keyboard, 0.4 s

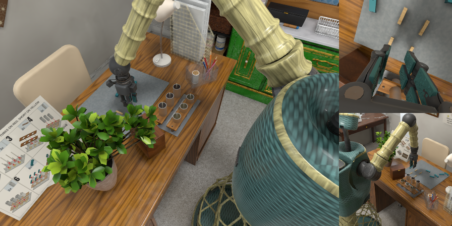R -215 807 671, 1 100 0, 35 0 94, 30. Base. Camera 942, -2 80 59, 100 3 0

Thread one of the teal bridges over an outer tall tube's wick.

> a85 f32 s30 q3
